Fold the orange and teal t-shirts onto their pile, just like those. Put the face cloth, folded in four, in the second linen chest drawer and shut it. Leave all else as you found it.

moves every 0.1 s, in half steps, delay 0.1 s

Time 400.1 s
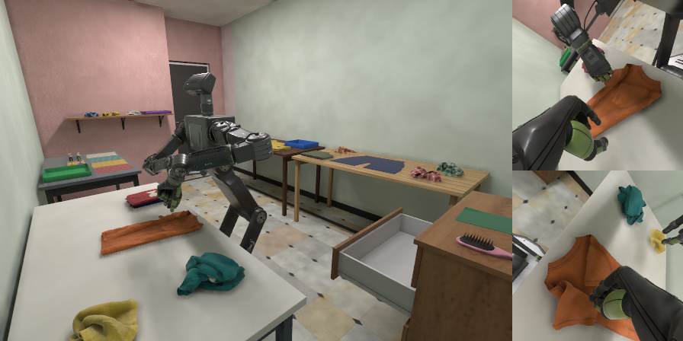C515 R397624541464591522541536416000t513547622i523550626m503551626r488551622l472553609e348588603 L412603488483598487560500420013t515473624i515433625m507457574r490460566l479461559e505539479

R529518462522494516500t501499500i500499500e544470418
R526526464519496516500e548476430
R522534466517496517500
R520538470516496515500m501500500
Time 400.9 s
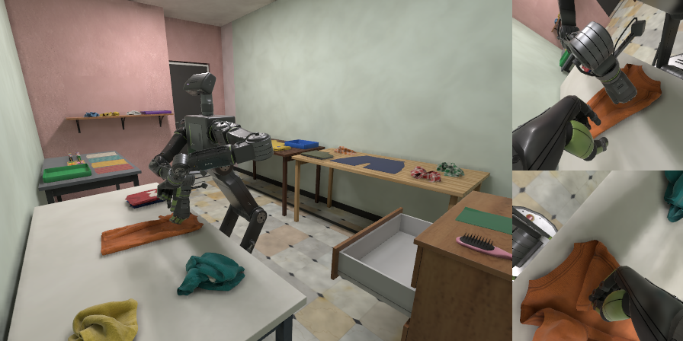C515 R406636527443571541534566433000t513545622i523551626m503551626r488551622l472553609e370581576 L412603488483598487560500420013t515473624i515433625m507457574r490460566l479461559e505538478

hold
hold
Rt500499500i499500500
Ri500501500
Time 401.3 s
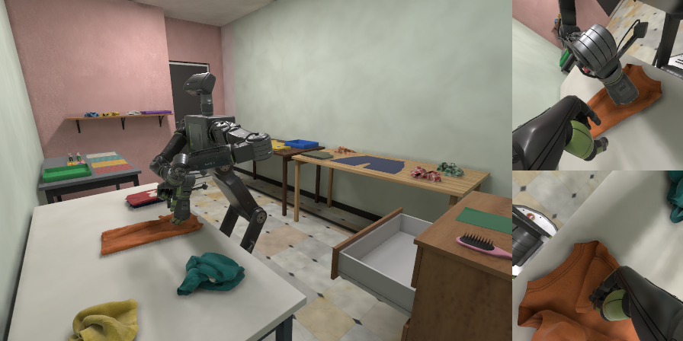C515 R406637527443571541534566433000t513545622i523551626m503551626r488551622l472553609e371581576 L412603488483598487560500420013t515473624i515433625m507457574r490460566l479461559e505539478

Ri501500500
Ri501500500
R498488504495504496500t500496500i501504501m499503500r500503500l500503500
R496478508492510493500t500488501i500511502m499510501r500508500l499507500
R493474510490512493500t500482501i501517502m499514500r500513500l500513500
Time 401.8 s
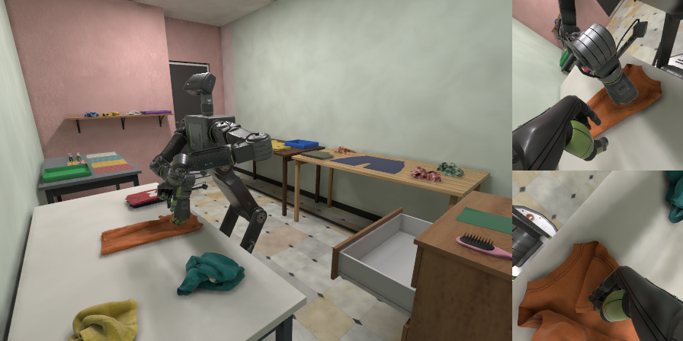C515 R406636527444572541534565432000t513544622i523550626m503552626r488551622l472554609e370581576 L412603488483598487560500420013t515473624i515433625m507457574r490460566l479461559e505539478

R491472511489514491500t501485501i500517501m501513500r500509499l500510500
R491470511487514489500i500511500r500508500l500509500
R491470511487514489500t501497501i499508499m501503500l500504500
R489470513486514491500t501500500i499502498e467492516
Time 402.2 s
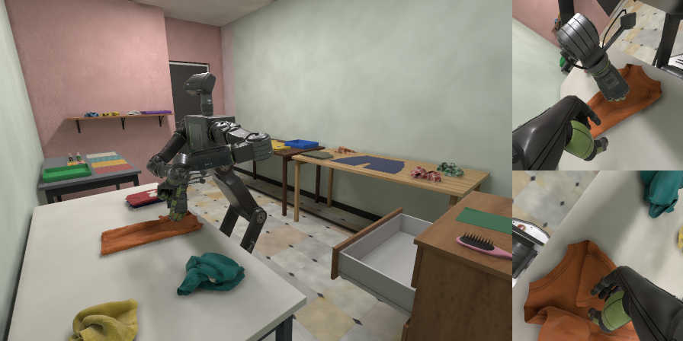C515 R405630529454579539531556423025t513526624i523565628m503567626r488564621l472566609e364582581 L412603488483598487560500420013t515473624i515433625m507457574r490460566l479461559e505539478

R488470514485516489500t501501500m500499499e459484515
R489474515486518488500e464492522
R489478518486518488500e476514532
R487482519483518487500t501501501i499499500e481524541
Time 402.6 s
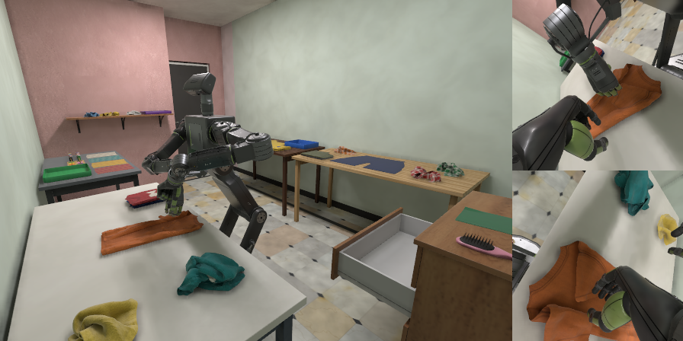C515 R403625531465587535526545415026t514526624i522567626m504567625r488566622l472568609e356581585 L412603488483598487560500420013t515473624i515433625m507457574r490460566l479461559e505539478

R484488522483518487500
R482492523485524489500
R482496526485528493500
R481498531486532495500
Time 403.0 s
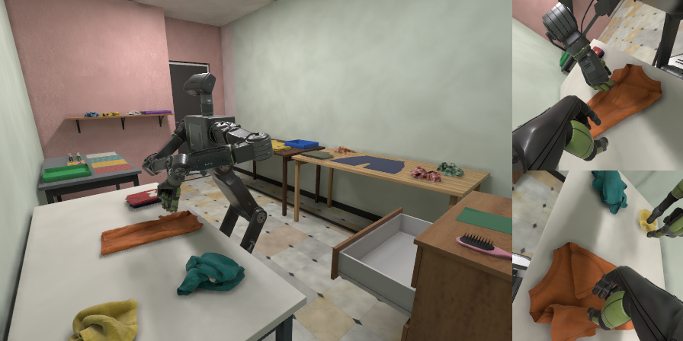C515 R400622534477593529518534408024t515527625i521566626m504566625r488566622l472568609e351586595 L412603488483598487560500420013t515473624i515433625m507457574r490460566l479461559e505539479

R479500535486532495500
R477500539486532495500
R478500541486532495500
R478500541486534495500
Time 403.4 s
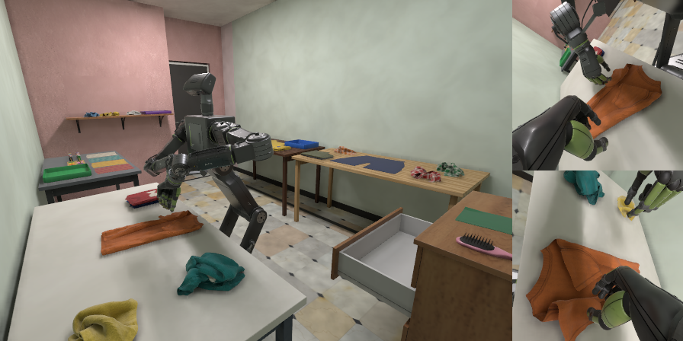C515 R396623541489597523494522403024t515527625i521566626m504566625r488566622l472568609e348590606 L412603488483598487560500420013t515473624i515433625m507457574r490460566l479461559e505539479

R478500538486534495500
R480502537486532495500
R483502535486532495500
R486502528486532495500
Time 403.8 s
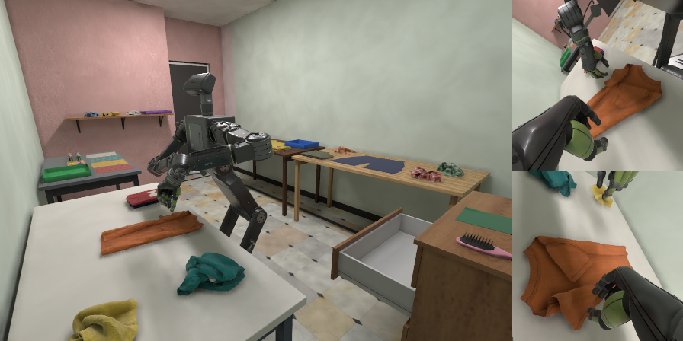C515 R391623549498599514470513405024t515527625i521566626m504566625r488566622l472568609e348594619 L412603488483598487560500420013t515473624i515433625m507457574r490460566l479461559e505539479

R489502523486530495500
R493504518492526499500e508508521
R495506514496520501500e507506510
R495512511497516502500
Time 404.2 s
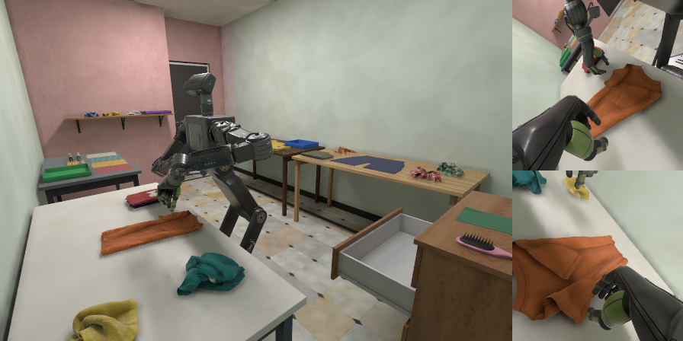C515 R389624553503600505450506414024t515527625i521566626m504566625r488566622l472568609e350597627 L412603488483598487560500420013t515473624i515433625m507457574r490460566l479461559e505538479

R495516511497516502500
R497516510497516502500
R499518508498514504500
R499520508498514504500
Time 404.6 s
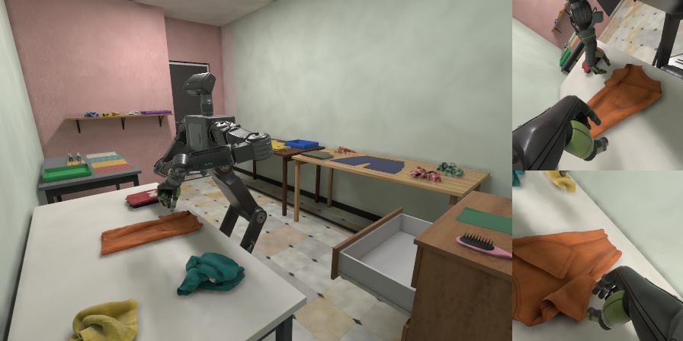C515 R388627555502600502440503420024t515527625i521566626m504566625r488566622l472568609e352599629 L412603488483598487560500420013t515473624i515433625m507457574r490460566l479461559e505539478

R499520506497514502500
R499520506498512501500
R499520506498510501500
R501518504498510501500
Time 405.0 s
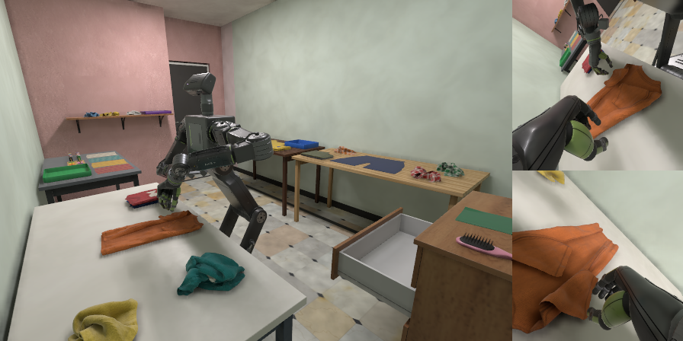C515 R388632556501600501432501427024t515527625i521566626m504566625r488566622l472568609e355602631 L412603488483598487560500420013t515473624i515433625m507457574r490460566l479461559e505539478

R500516503497510502500
R500510503
R500502503500502500500
R500498503500502500500
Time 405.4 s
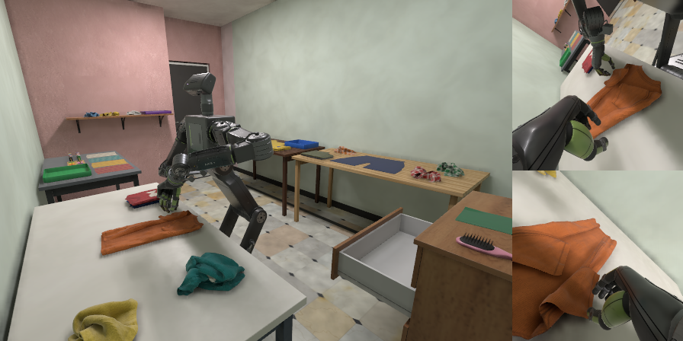C515 R388635556500600500427499431024t515527625i521566626m504566625r488566622l472568609e357603632 L412603488483598487560500420013t515473624i515433625m507457574r490460566l479461559e505539478

hold
hold
R500500500
R503512500
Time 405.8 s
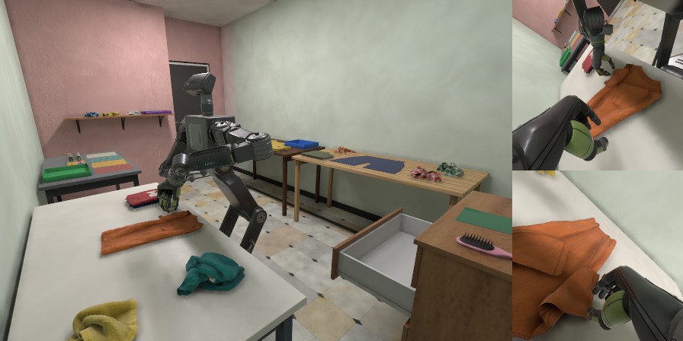C515 R388635556500600500427500432024t515527625i521566626m504566625r488566622l472568609e358603632 L412603488483598487560500420013t515473624i515433625m507457574r490460566l479461559e505539478

R504526499
R507534500
R507534500
R504524499
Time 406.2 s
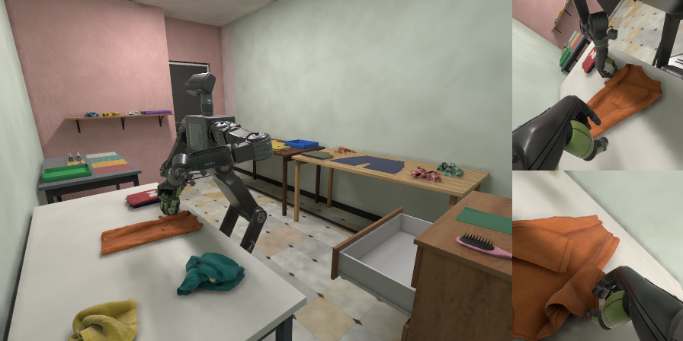C515 R389641555500600500427500432024t515527625i521566626m504566625r488566622l472568609e359604633 L412603488483598487560500420013t515473624i515433625m507457574r490460566l479461559e505539478

R502514503
R501512504m501500500
R500508503
R500506503t503500500
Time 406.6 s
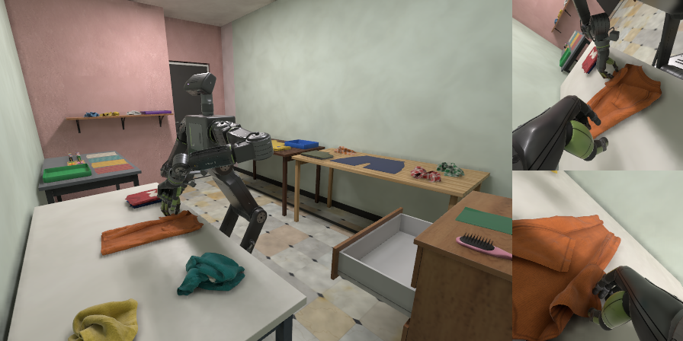C515 R389642555500600499427499432024t513527624i521566625m504566625r488566622l472568609e360605633 L412603488483598487560500420013t515473624i515433625m507457574r490460566l479461559e505538478

R501504504
R501504504t503500500
Rm500501501
Rt502500500
hold
Rt502499500m499501500
hold
Rt500504500i500495500m500495500r500495500l500495500
hold
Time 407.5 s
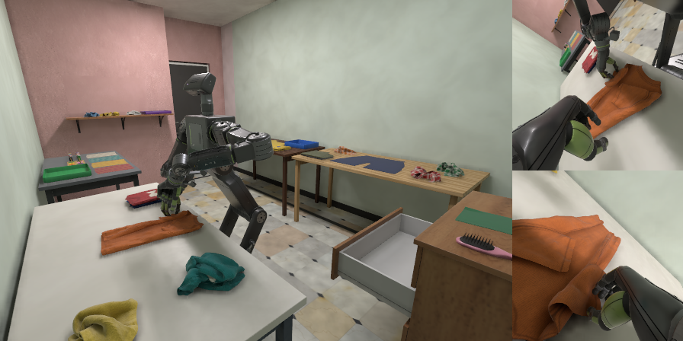C515 R389642555500600499427499432023t516528624i521566626m504566625r488566622l472568609e360605633 L412603488483598487560500420013t515473624i515433625m507457574r490460566l479461559e505539478

Rt499504500i500494500m500495500r500495500l501495500
Rt499503500i500494500m500495500r500495500l501495500
Rt499503500i500494500m500495500r500495500l500495500
Rt500503500i500494500m500495500r500495500l500495500
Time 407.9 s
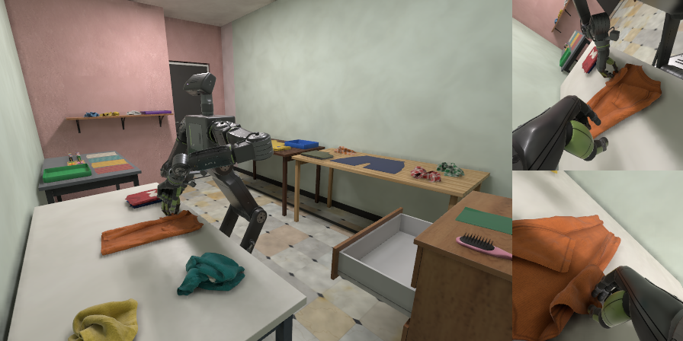C515 R389642555500600499427499432013t515532624i521560626m504560625r487560622l473562609e360605633 L412603488483598487560500420013t515473624i515433625m507457574r490460566l479461559e505539478

Rt500504500i500493499m500495500r500495500l500495500
Rt500504500i500493499m500495500r500495500l500495500
Rt500504500i500494499m500495500r500495500l500495500
Rt500505500i500495499m500495500r500494500l500495500
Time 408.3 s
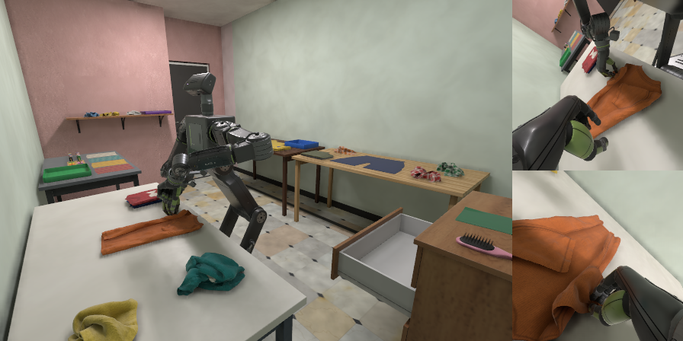C515 R389642555500600499427499432003t515535624i521553625m504553625r487554622l472555609e360605633 L412603488483598487560500420013t515473624i515433625m507457574r490460566l479461559e505539478

Rt500506500i500495499m500495500r500495500l500495500
Rt500507498i500496499m500498499
Rt502523492i498487495m501494497
Rt504536482i497479490m501489494
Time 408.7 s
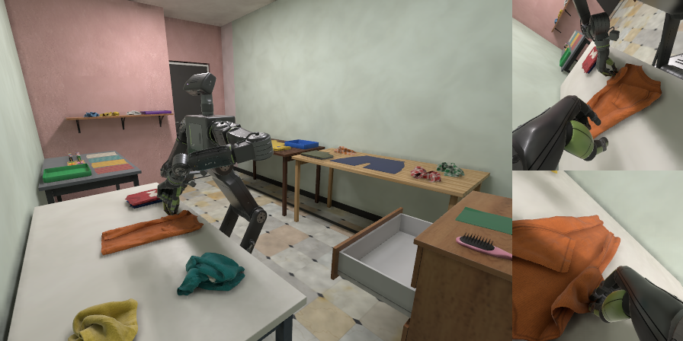C515 R389642555500600499427499432000t515536625i522551626m504550626r487548622l472549609e360605633 L412603488483598487560500420013t515473624i515433625m507457574r490460566l479461559e505539478

Rt506541477i497476488m501487493
R500504503
hold
Rt505540478
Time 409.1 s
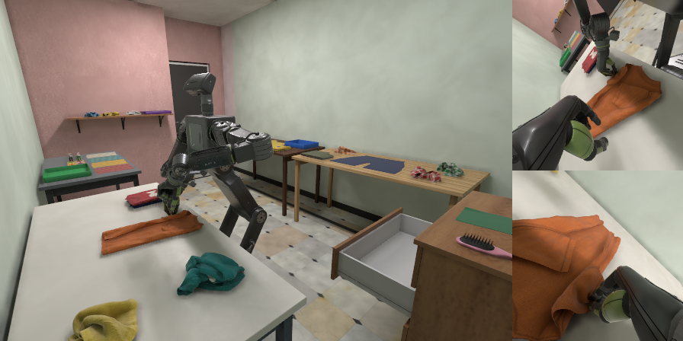C515 R389642555500600499427499432000t515537625i522550626m504550626r487547622l472549609e360605633 L412603488483598487560500420013t515473624i515433625m507457574r490460566l479461559e505539478

hold
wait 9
R503488500
R503470498
R504454492
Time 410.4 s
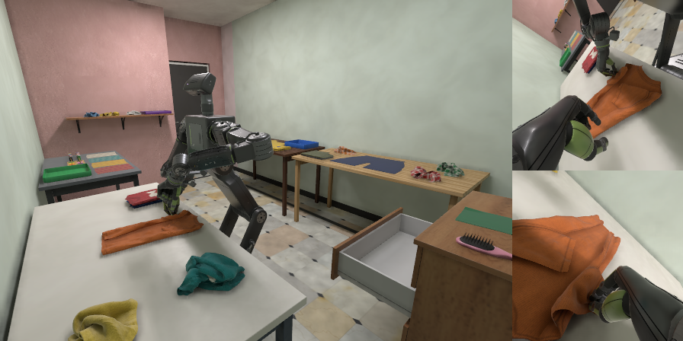C515 R389641555500600500427500432000t515538625i522550626m505550626r487547622l472549609e360605632 L412603488483598487560500420013t515473624i515433625m507457574r490460566l479461559e505539478

R506450491502498499500
R507452492
R506458495e499496471
R503474498
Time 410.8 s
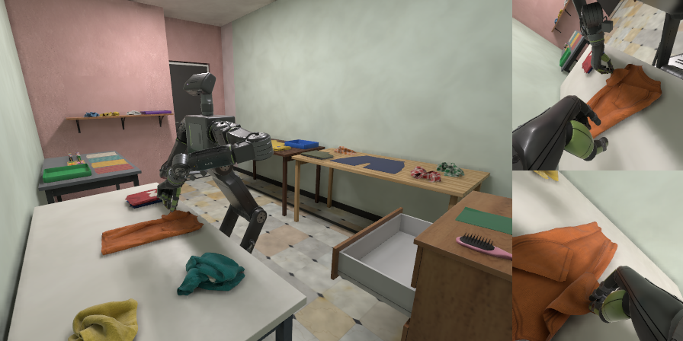C515 R391631553500600500427500431000t515538625i522550626m505550626r487547622l472549609e361605627 L412603488483598487561500420013t515473624i515433625m507457574r490460566l479461559e505539478

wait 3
R500498503
hold
hold
Re489494491
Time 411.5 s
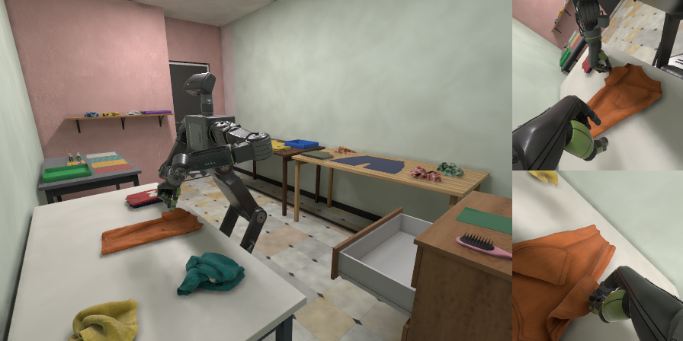C515 R391628552500600500428500431000t515538625i522550626m505550626r487547622l472549609e360604625 L412603488483598487560500420013t515473624i515433625m507457574r490460566l479461559e505538478

Re478484484
Re473480480
R504492495501498504500e482482471
R512482486501492509500e495488456
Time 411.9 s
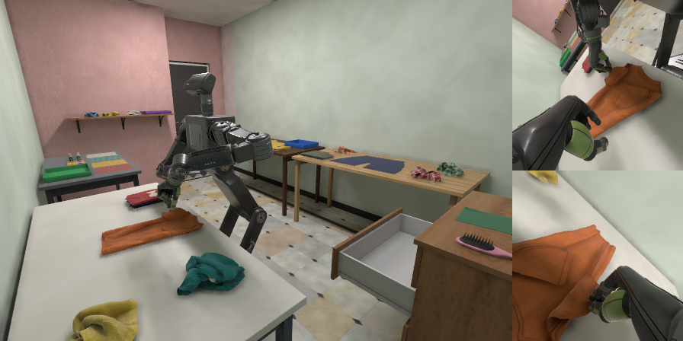C515 R391628552500600500428500431000t515538625i522550626m505550626r487547622l472549609e356601622 L412603488483598487560500420013t515473624i515433625m507457574r490460566l479461559e505538478

R519474476503486515500
R523476471506482518500
R525480467507480520500e527498448
R528486464507478520500e543510461
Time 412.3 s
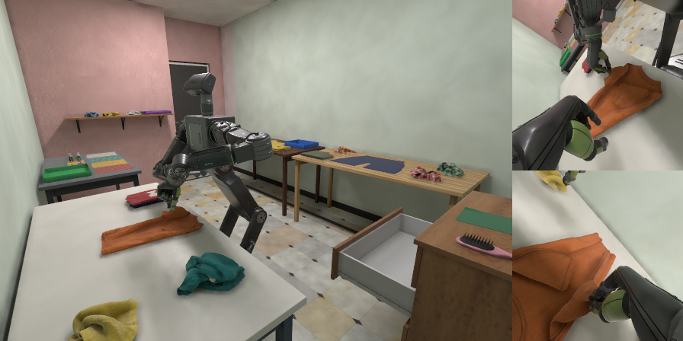C515 R394624547490599502434495425000t515538625i522550626m505550626r487547622l472549609e357599611 L412603488483598487560500420013t515473624i515433625m507457574r490460566l479461559e505539478

R530492463505480521500e549512462
R532498462505482524500e540502456
R530508460505484524500
R529520459505488521500
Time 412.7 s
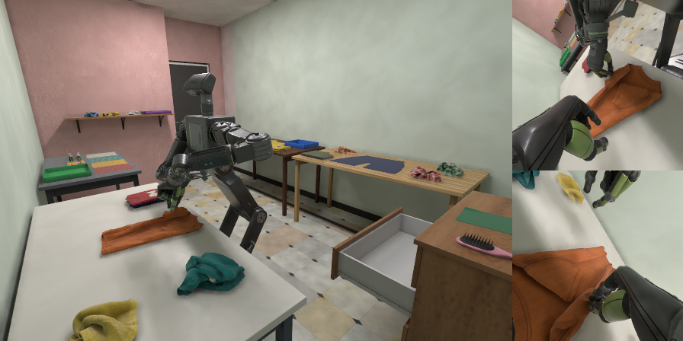C515 R399622539473596505448490416000t515538625i522550626m505550626r487547622l472549609e366600602 L412603488483598487560500420013t515473624i515433625m507457574r490460566l479461559e505539478

R527530463504490519500
R527538466504490519500
R524540468505492516500
R522540472503494515500e528490470
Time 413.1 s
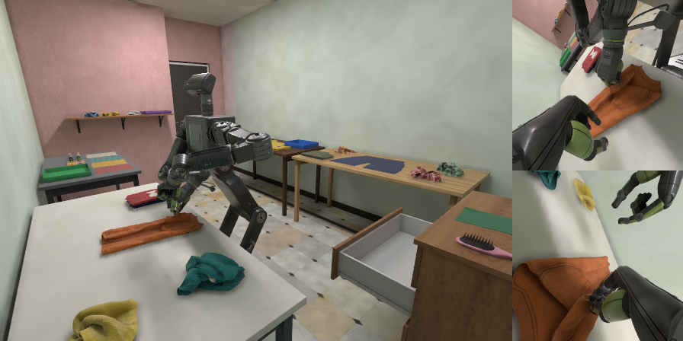C515 R405629530458591506457485411000t515539625i522550625m505549625r487547622l472549609e373599594 L412603488483598487560500420013t515473624i515433625m507457574r490460566l479461559e505539478

R514528482501494509500e516488474
R505510494
R501500502500500500500
hold
